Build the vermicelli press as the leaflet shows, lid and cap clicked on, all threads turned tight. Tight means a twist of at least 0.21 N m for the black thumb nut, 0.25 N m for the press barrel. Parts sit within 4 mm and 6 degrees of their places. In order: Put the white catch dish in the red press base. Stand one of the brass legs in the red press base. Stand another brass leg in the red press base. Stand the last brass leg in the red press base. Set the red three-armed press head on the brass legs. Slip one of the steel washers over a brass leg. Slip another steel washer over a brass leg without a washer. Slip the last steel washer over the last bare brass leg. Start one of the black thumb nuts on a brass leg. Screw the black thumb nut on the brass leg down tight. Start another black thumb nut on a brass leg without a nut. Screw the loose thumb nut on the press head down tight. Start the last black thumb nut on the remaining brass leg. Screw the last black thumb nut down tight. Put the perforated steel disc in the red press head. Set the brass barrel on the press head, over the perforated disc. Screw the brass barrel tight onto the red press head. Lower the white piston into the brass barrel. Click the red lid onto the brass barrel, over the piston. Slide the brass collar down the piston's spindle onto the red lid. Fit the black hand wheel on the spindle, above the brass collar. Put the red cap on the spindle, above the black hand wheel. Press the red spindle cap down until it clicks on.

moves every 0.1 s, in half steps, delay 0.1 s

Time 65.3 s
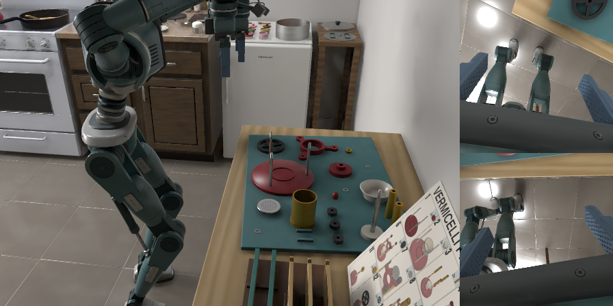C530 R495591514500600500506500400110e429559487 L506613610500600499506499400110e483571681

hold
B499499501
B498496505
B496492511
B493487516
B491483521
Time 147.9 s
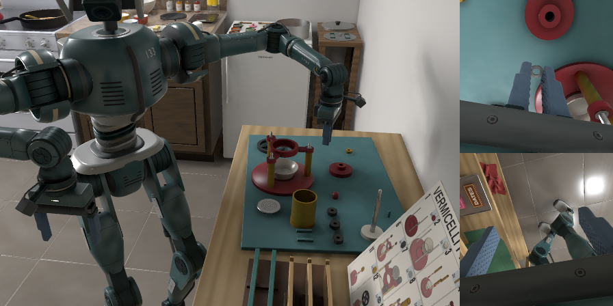C530 R417651424499600499401499513096e343591436 L570661546501600499454500411014e535599614

L402458500501538502500
L402458500501540502500
L402460500501540502500
L403462502501536502500
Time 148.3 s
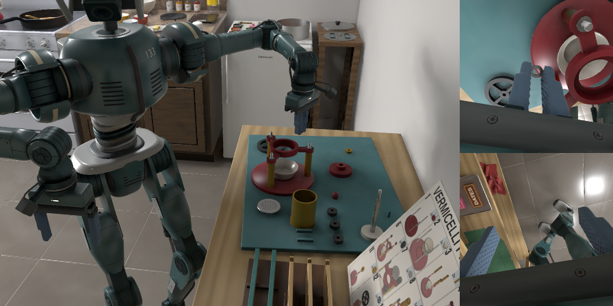C530 R417651424499600499401499513096e343591436 L549652547502600499430501428014e531599621

L411470502501530502500
L437490502499518503500
L463510499
L484512500
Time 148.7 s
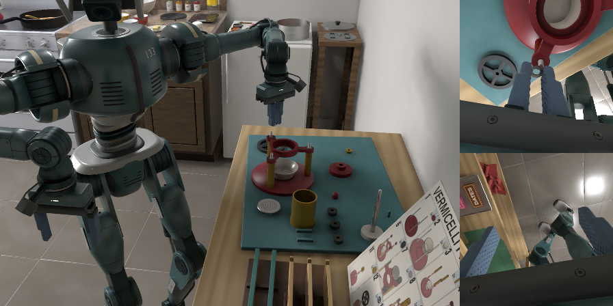C530 R417651424499600499401499513096e343591436 L531647547502600499417501445014e529599623

L496506500501500502500
hold
L502500499
hold
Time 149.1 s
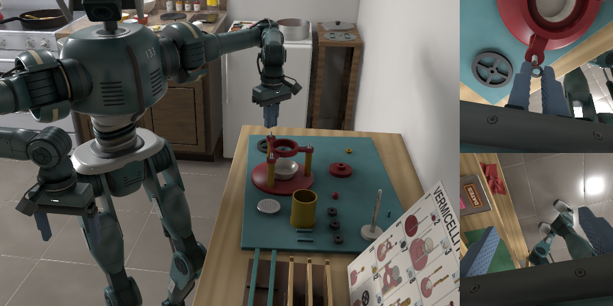C530 R417651424499600499401499513096e343591436 L529648547500600499416500445014e529599623

hold
hold
L503516501
L503532501499500498500
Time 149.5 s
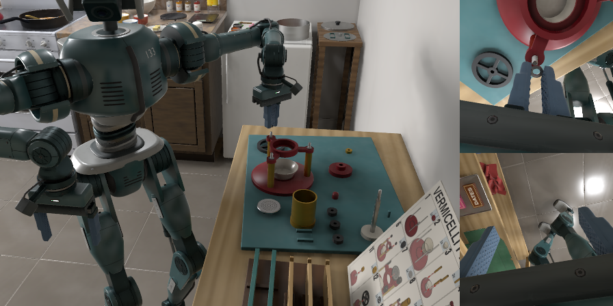C530 R417651424499600499401499513096e343591436 L529649547500600499416500445014e529599623

L503532501
L500524500
L500522500
L500522500
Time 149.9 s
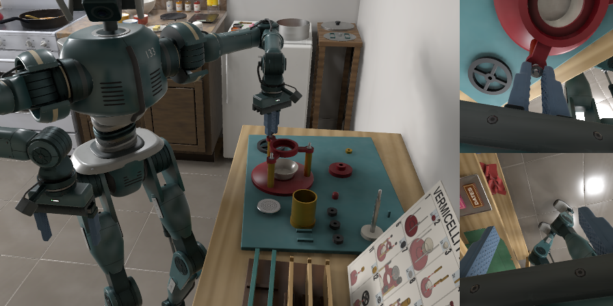C530 R417651424499600499401499513096e343591436 L530655547501600499416500445014e529599624

L500516500
hold
hold
L500500500500500500510
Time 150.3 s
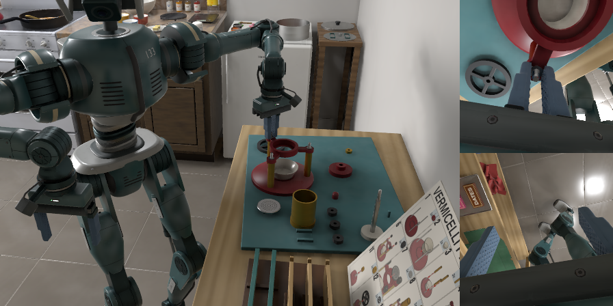C530 R417651424499600499401499513096e343591436 L530658547501600499416500445014e529599623

hold
hold
hold
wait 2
L502474499
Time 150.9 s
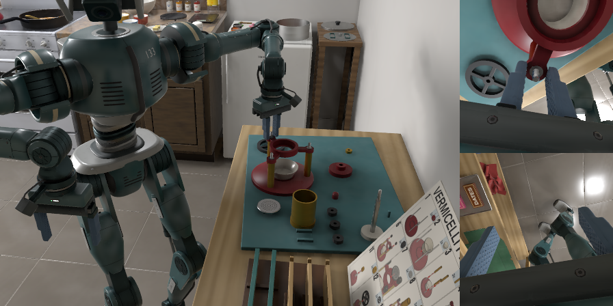C530 R417651424499600499401499513096e343591436 L530658547501600499416500445024e529599623

L504450495500498500520
L509448486500486500500
L515460474500474500500
L520476462500468500500
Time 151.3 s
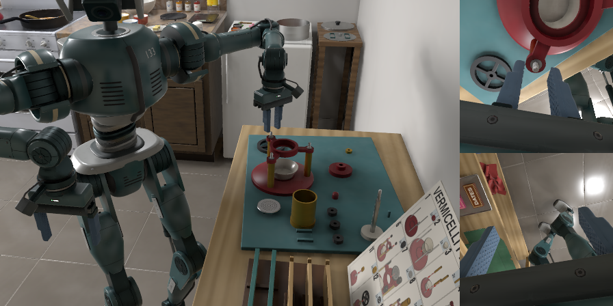C530 R417651424499600499401499513096e343591436 L530650546501600499419500442033e530599622

L525490457500464500500
L527498456500462500500
L527502456500464500500
L526506455500464500500
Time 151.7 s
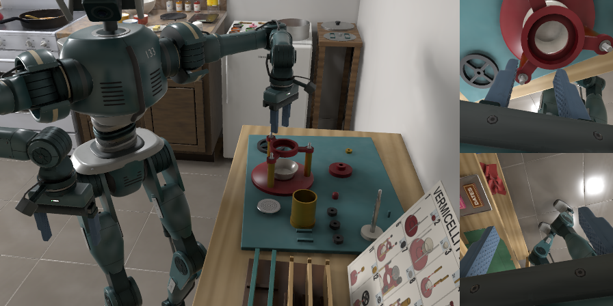C530 R417651424499600499401499513096e343591436 L536646537501600499437500422044e536598613

L526508455500464500500
L527510456499464498500
L527512456499464498500e512494459
L525512457500464500500
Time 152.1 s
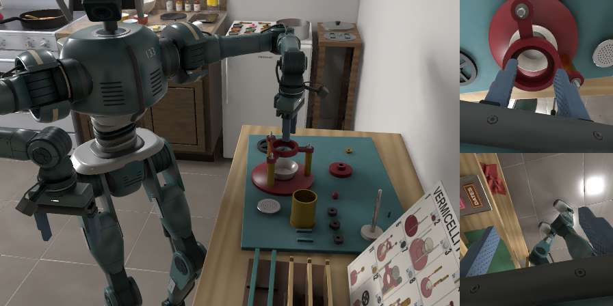C530 R417651424499600499401499513096e343591436 L541648527501600499461500408044e540598603

L527510456500464500500
L527514456499464498500
L527514456499464498500
L525514457498464501500
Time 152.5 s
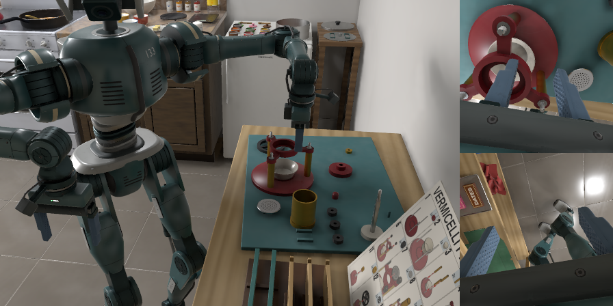C530 R417651424499600499401499513096e343590436 L547651518501600499487500401044e543598594

L525514457498464501500
L525516457499464498500
L525518457499464498500
L524518460500464500500
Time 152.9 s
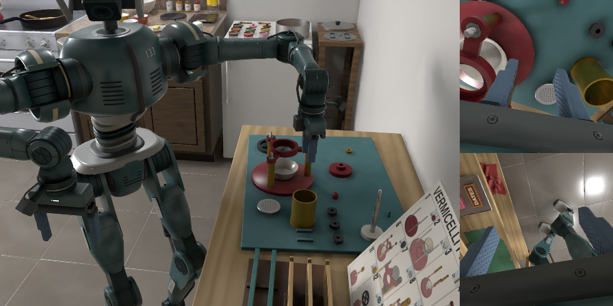C530 R417651424499600499401499513096e343590436 L552654508501600499515499401044e544599584

L524518460500464500500
L523520458499464498500e501500454
L525522457499464498500
L524520460499464498500
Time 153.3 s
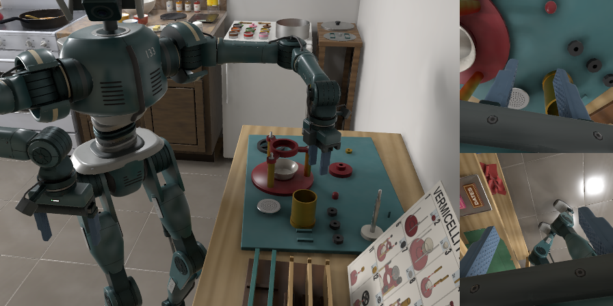C530 R417651424499600499401499513096e343590436 L557658499501600499542499409044e545600574

L522524461497464499500
L521528464498464501500
L521532464500464500500
L519540467499466498500
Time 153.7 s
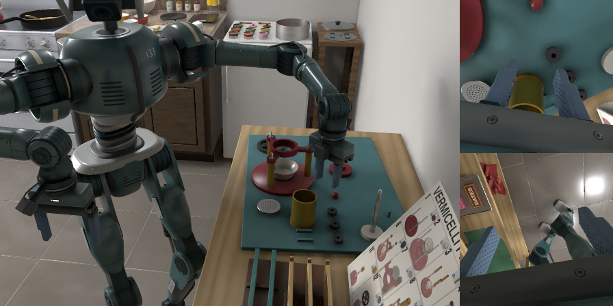C530 R417651424499600499401499513096e343591436 L562663491500600499565499424044e544602564

L515546474499470498500
L510548485500482500500
L505546493500494500500
L503528496
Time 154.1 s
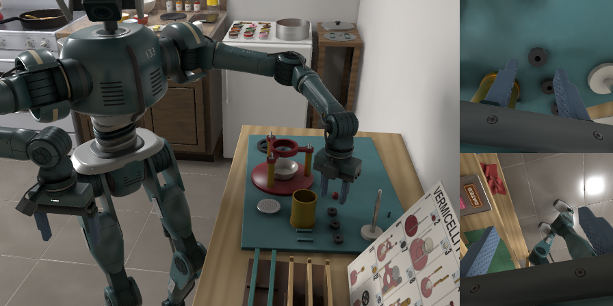C530 R417651424499600499401499513096e343591436 L566673485501600499580499440044e542607556

hold
hold
hold
hold
L498506501500494500500
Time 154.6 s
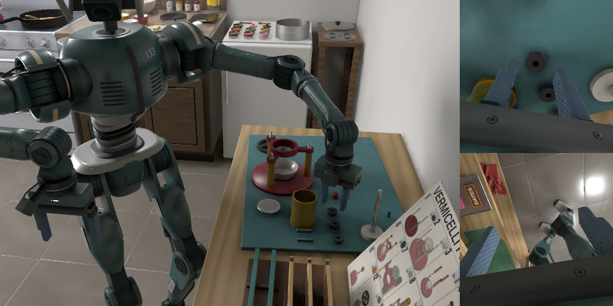C530 R417651424499600499401499513096e343591436 L566677485501600499580499440044e541609555

L499514503500488500500
L499524503500486500500
L501528502500488500500
L500526500500492500500
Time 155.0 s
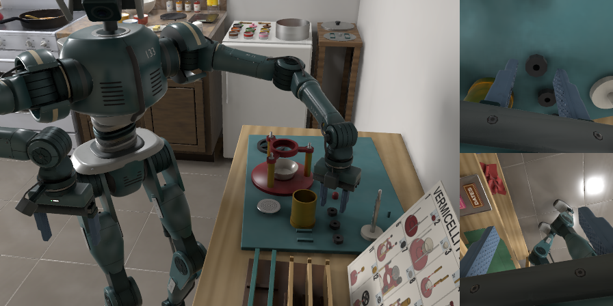C530 R417651424499600499401499513096e343591436 L566680485501600499584499445044e541610555

L500520500
L498512501
hold
hold
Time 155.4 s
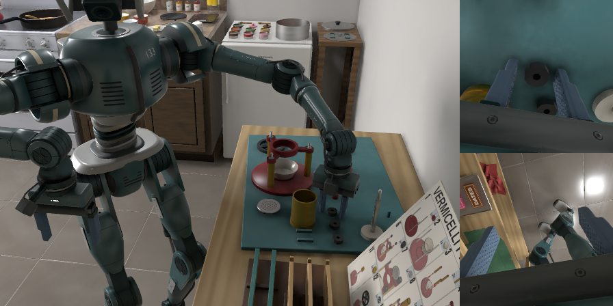C530 R417651424499600499401499513096e343591436 L566684485501600499586499449044e541612555

L500500500499500498460
L500500500499500498460
L500500500500500500460
L502500499500500500467
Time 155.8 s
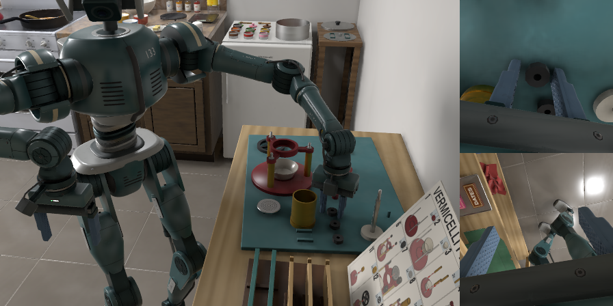C530 R417651424499600499401499513096e343591436 L566684485501600499586498448033e541612555

hold
hold
hold
hold
L497480504500492500500
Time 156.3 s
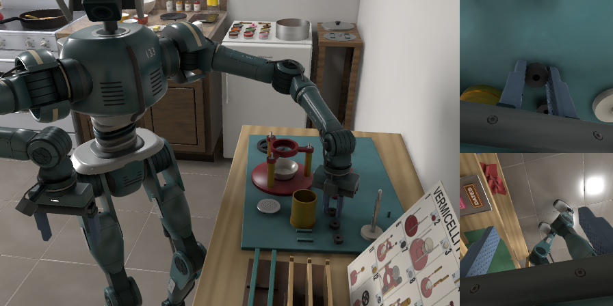C530 R417651424499600499401499513096e343591436 L566684485501600499586498449025e541612555

L497462511500482500500
L496460518498472501500
L495468521499466503500
L495470525501462502500
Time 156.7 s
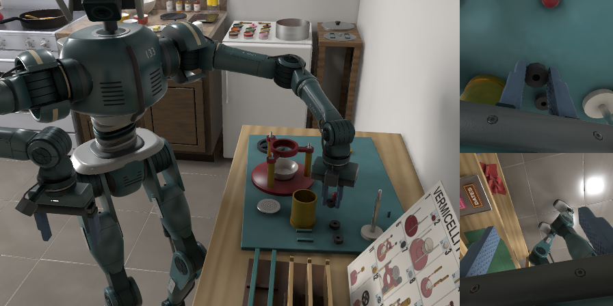C530 R417651424499600499401499513096e343591436 L565677488501600498593498463025e542609559

L494472526500462500500
L494474526500462500500
L494474528500462500500
L494474528500460500500
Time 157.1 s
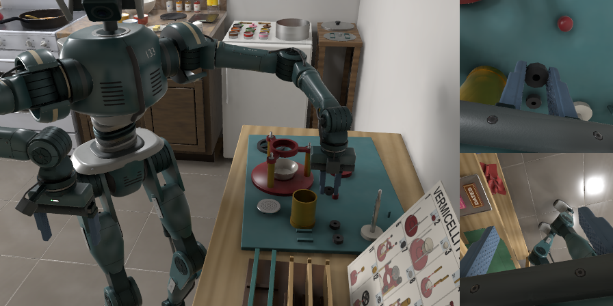C530 R417651424499600499401499513096e343591436 L564671493501600499600499490025e544606565

L493474529500462500500
L493474529501462502500
L494476528501462502500
L494476528500462500500
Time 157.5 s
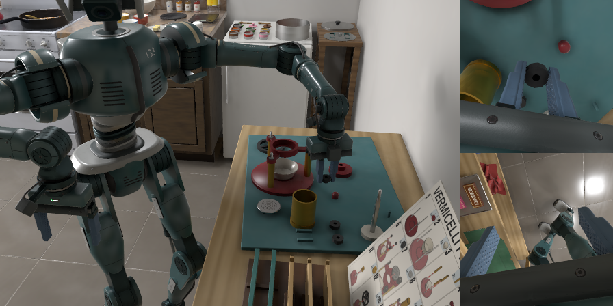C530 R417651424499600499401499513096e343591436 L563665500501600499598499520025e545604573

L493476529500462500500e501486531
L494476531500460500500e500484534
L494476531500460500500
L493476529500462500500
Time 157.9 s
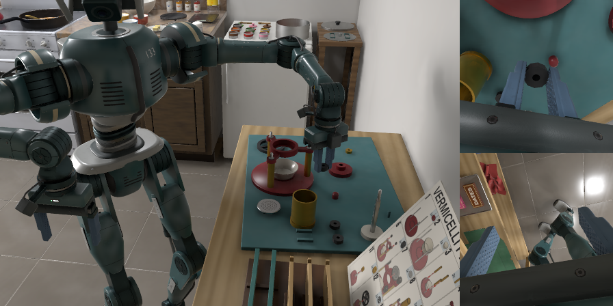C530 R417651424499600499401499513096e343591436 L561660506502600499588499548025e545601579

L493476529500462500500
L493476529501462502500
L494476531501462502500
L494476531500462500500
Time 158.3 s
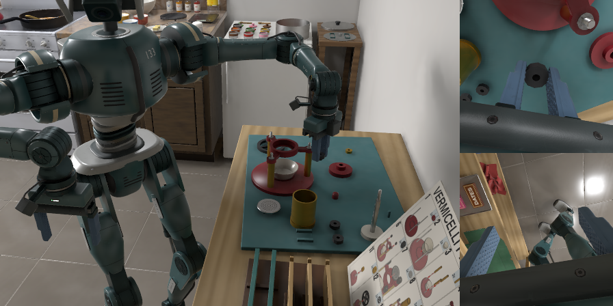C530 R417651424499600499401499513096e343591436 L560655512501600499571500571025e544600586

L494478531500462500500
L494478531500460500500
L493476529500462500500
L493476529500462500500
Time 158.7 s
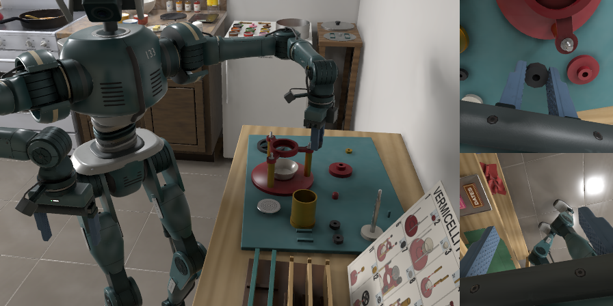C530 R417651424499600499401499513096e343591436 L558650519501600499547500588025e543599593

L494478531500462500500
L494480531501464502500
L493482529501468502500
L494496526500480500500
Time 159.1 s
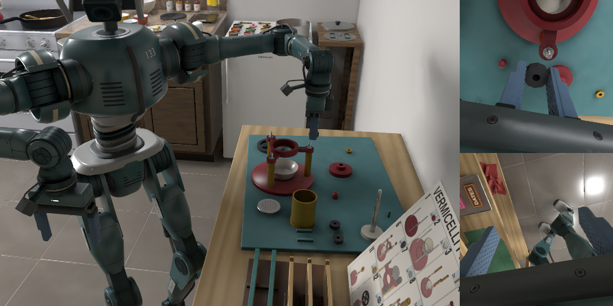C530 R417651424499600499401499513096e343591436 L557645526501600500521500598025e542598599

L495510521
L498510513
hold
hold
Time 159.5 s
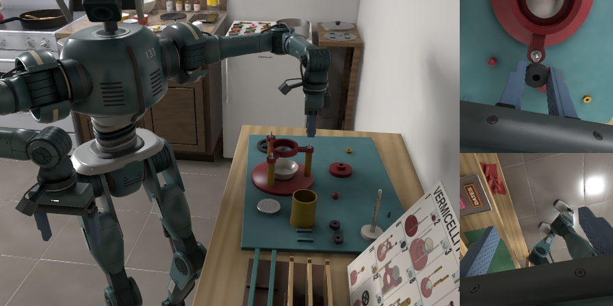C530 R417651424499600499401499513096e343591436 L556646530501600499515500599025e540598603

hold
hold
L499520498
L497536499498500501500
L497536499
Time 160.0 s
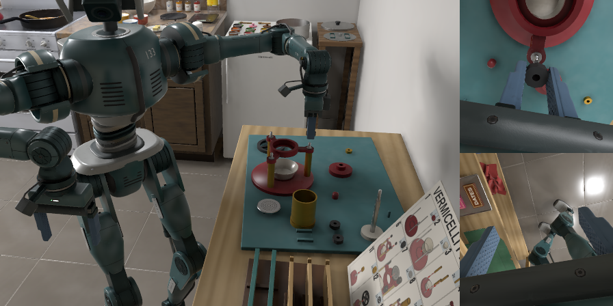C530 R417651424499600499401499513096e343591436 L556649529501600500515500599025e540598603

L498526501
L500524500
L500522500
L500514500
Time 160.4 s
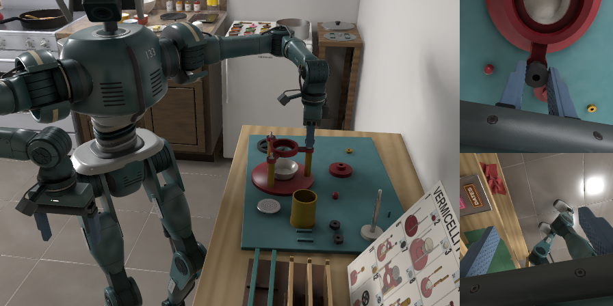C530 R417651424499600499401499513096e343591436 L556655529501600499515501599025e540600604

hold
hold
L500504500500542500500e502496499
L500504500500584500500
L500504500500602500500
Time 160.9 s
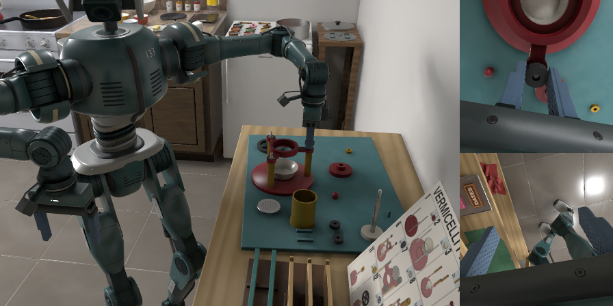C530 R417651424499600499401499513096e343591436 L556655529501600499527501596025e540600604

L499504498500604500500
L499504498500602500500
L499504498500602500500
L499504498500604500500e502496499
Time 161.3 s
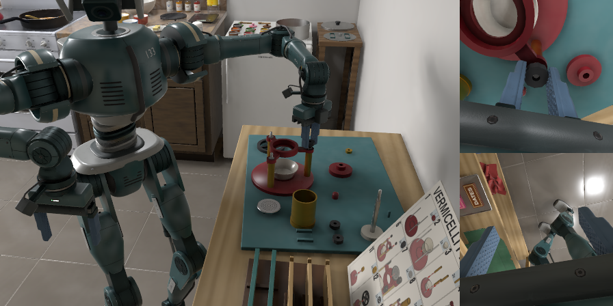C530 R417651424499600499401499513096e343591436 L556655530501600499585500553025e540600604

L499504498500604500500
L499504498500602500500
L499504498500602500500
L498504496500602500500
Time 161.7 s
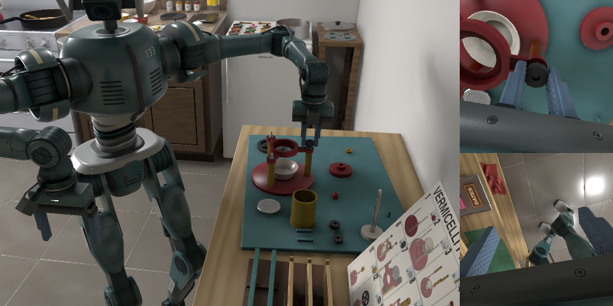C530 R417651424499600499401499513096e343590436 L556655530500600499598499479025e540600604

L496504497500604500500
L496504497500604500500
L497504499500604500500e502496499
L497504499500604500500
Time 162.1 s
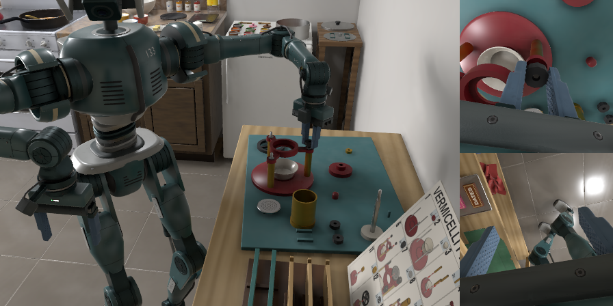C530 R417651424499600499401499513096e343590436 L556655530500600499557499418025e540600604

L497504499500602500500
L497504499500602500500
L497504499500602500500
L497504499500604500500
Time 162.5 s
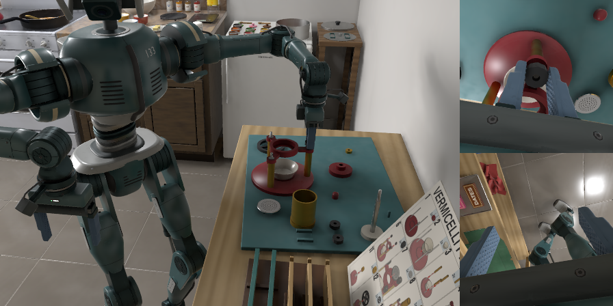C530 R417651424499600499401499513096e343590436 L556655529500600499485499401025e540600604

L496504500500604500500
Re498500501 L496502500500604500500e500494500
L496502502500596500510
L498502501500560500500
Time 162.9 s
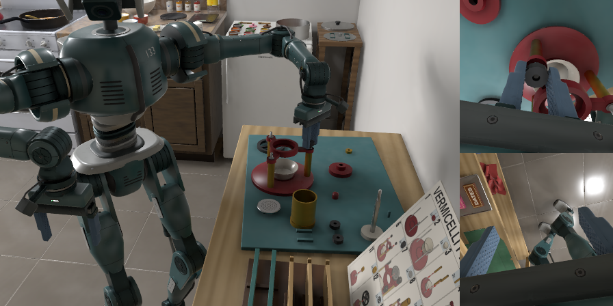C530 R417651424499600499401499513096e343590436 L556655529500600499421500439025e540600604

L500502500500522500500
hold
hold
L500500500500500500500
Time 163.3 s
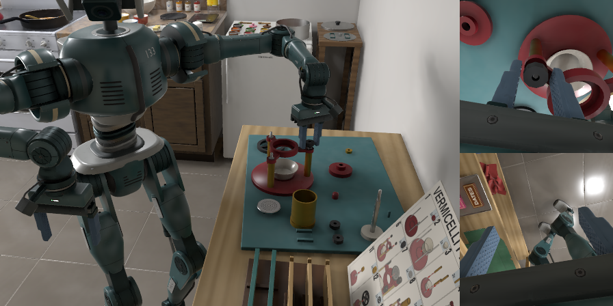C530 R417651424499600499401499513096e343590436 L556656529500600499407500462035e540599604

hold
L500500500500494500500
L500500500500454500500
L500500500500412500500
L500498500500396500500
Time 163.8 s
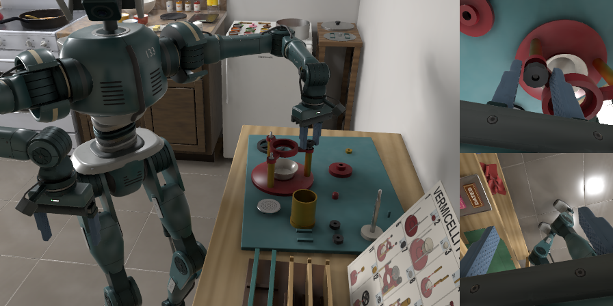C530 R417651424499600499401499513096e343590436 L556656529500600499419500442035e540600604

L500498500500392500500
L500500500500390500500
L500502500500390500500e501496502
L500500500500390500500
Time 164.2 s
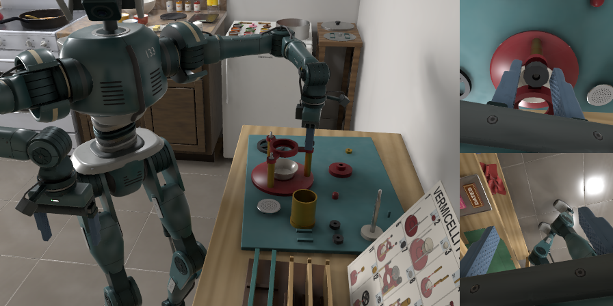C530 R417651424499600499401499513096e343590436 L556656529500600499486499401035e540600604

L500500500500390500500
L500500500500390500500
L500500500500390500500
L500500500500390500500
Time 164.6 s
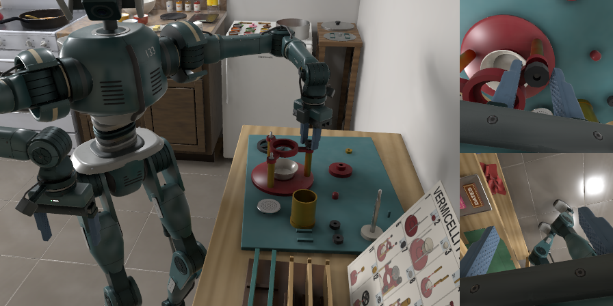C530 R417651424499600499401499513096e343590436 L556656529500600499563499422035e540600604

Re498500501 L500500500500390500500e500494500
L500500500500392500500
L500498500500390500500
L500500500500388500500
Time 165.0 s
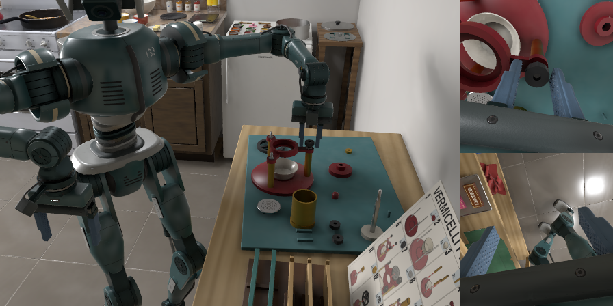C530 R417651424499600499401499513096e343590436 L556656529500600499600500493035e540599604

L500502500500388500500
L500500500500392500500
L500500500500392500500
L500500500500390500500
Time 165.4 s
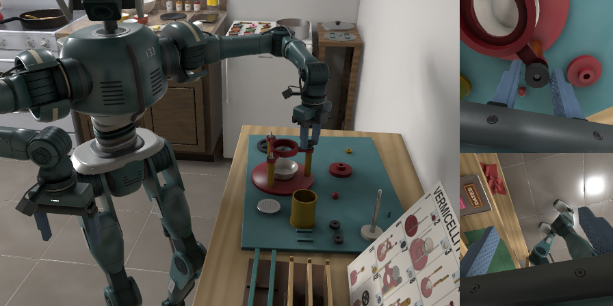C530 R417651424499600499401499513096e343590436 L556656529500600499572501569035e540600604

Re498500501 L500500500500390500500e500494500
L500500500500390500500
L500500500500392500500
L500500500500390500500
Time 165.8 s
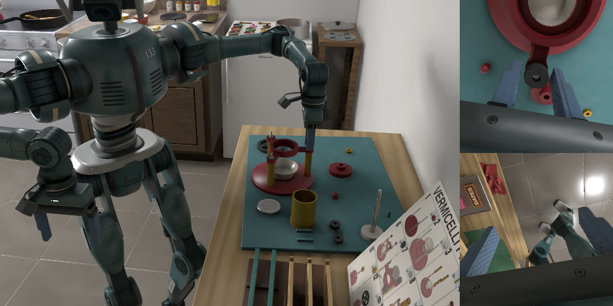C530 R417651424499600499401499513096e343590437 L556656529500600499498501600035e540599604

L500500500500390500500
L500500500501390502500
L500500500501390502500
L500500500500390500500e502496499
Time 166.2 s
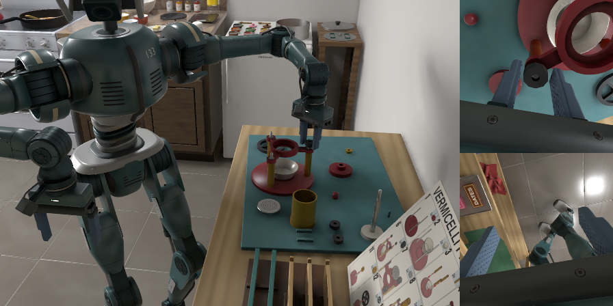C530 R417651424499600499401499513096e343590437 L556656529500600499425501567035e540600604

L500500500500398500481
L500500500500434500500
L500500500500484500500
L498500501500544500500
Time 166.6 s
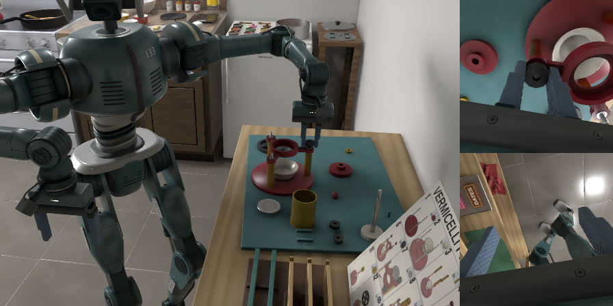C530 R417651424499600499401499513096e343590436 L556656529500600499401500514025e540600604

L498500501500588500500
L498500501500606500500
L498500501500610500500
L498500501500610500500e502496499
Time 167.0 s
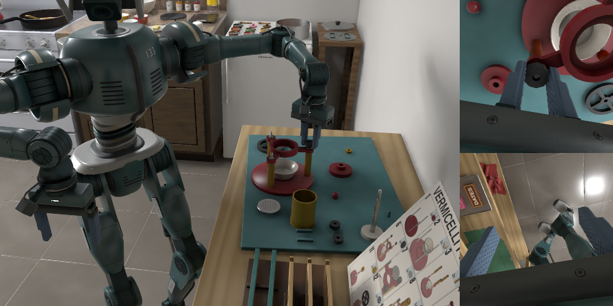C530 R417651424499600499401499513096e343590436 L556656529500600499428501570025e540600604

Re502508499 L499500498500610500500
L499500498500610500500
L500500500500610500500
L498500501500612500500e501494502
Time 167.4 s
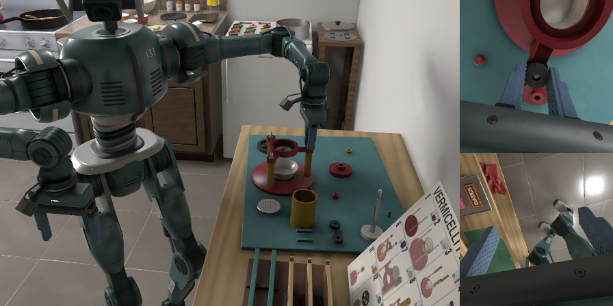C530 R417651424499600499401499513096e343591436 L556656529500600499502501600025e540600604

L498500501500610500500
L499500498500608500500
L499500498500610500500
L499500498500612500500
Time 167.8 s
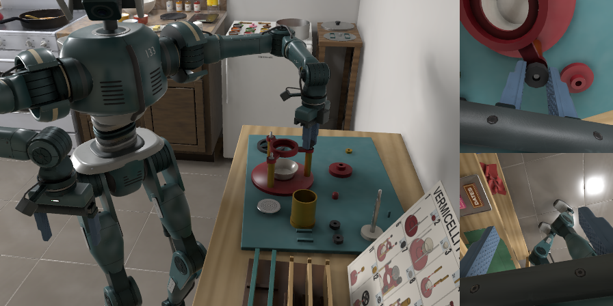C530 R417651424499600499401499513096e343590436 L556656529500600499575500567025e540600604

L499500498500612500500
L497500499498612501500
L497500499498610501500
Re498500501 L497500499500608500500e500494500
